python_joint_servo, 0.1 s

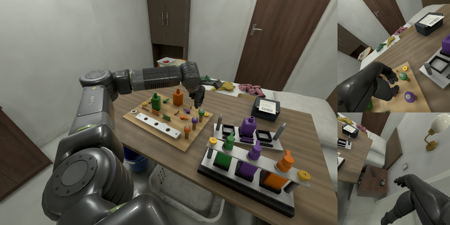R joints 14 119 16 121 107 -67 38, 364 -334 1191, 0 0 -100, 100 0 0, 96, tips 15 -12 123, 21 106 124, 4 106 125, -13 107 122, -28 104 102. L joints 101 76 -97 104 61 -70 59, 493 448 994, 0 0 -100, -89 -45 1, 9, tips 16 -36 123, 23 -60 125, 6 -60 124, -10 -40 65, -21 -39 59. Torso joints 293. Base. Head 54 37. Camera 61 71 1396, 44 64 -62, 81 -59 -3
right.servo_j([0.251, 2.071, 0.276, 2.116, 1.876, -1.174, 0.663])
right.gripper.move(0.096)
right.move_thumb(0.015, -0.012, 0.123)
right.move_index(0.021, 0.106, 0.124)
right.move_middle(0.004, 0.106, 0.125)
right.move_ring(-0.013, 0.107, 0.122)
right.move_little(-0.028, 0.104, 0.102)
left.servo_j([1.756, 1.335, -1.688, 1.819, 1.069, -1.227, 1.037])
left.gripper.move(0.009)
left.move_thumb(0.016, -0.036, 0.123)
left.move_index(0.023, -0.060, 0.125)
left.move_middle(0.006, -0.060, 0.124)
left.move_ring(-0.010, -0.040, 0.065)
left.move_little(-0.021, -0.039, 0.059)
torso.move(0.293)
base.move(0.000, 0.000, 0.000)
head.move(0.942, 0.647)

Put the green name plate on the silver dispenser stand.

left.servo_j([1.717, 1.483, -1.686, 1.833, 1.097, -1.117, 0.885])
left.gripper.move(0.015)
left.move_thumb(0.015, -0.032, 0.125)
left.move_index(0.024, -0.061, 0.126)
left.move_middle(0.006, -0.062, 0.126)
left.move_ring(-0.010, -0.040, 0.066)
left.move_little(-0.021, -0.039, 0.060)
